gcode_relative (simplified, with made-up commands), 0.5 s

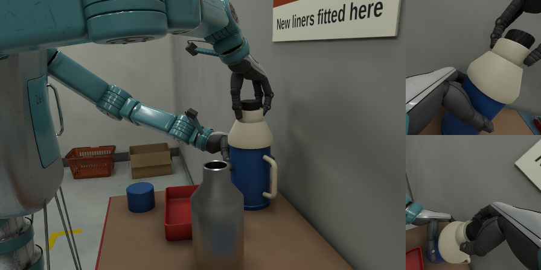R 593 -133 227, 0 -1 -100, 92 40 -1, 49, tips 16 15 124, 22 79 125, 3 79 125. L 597 -131 100, 10 -93 -34, -99 -10 0, 92, tips 16 9 123, 21 -100 126, 5 -96 127. Base. Camera 299 -812 379, 25 93 -27, 96 -27 -4

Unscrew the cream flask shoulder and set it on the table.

T1 G91 G1 X0.1 Y-0.2 Z0.3 A-0.1 B-0.2 C44.3 S34.7
T2 G91 G1 X0.0 Y0.0 Z0.0 A0.0 B0.0 C0.0 S77.0
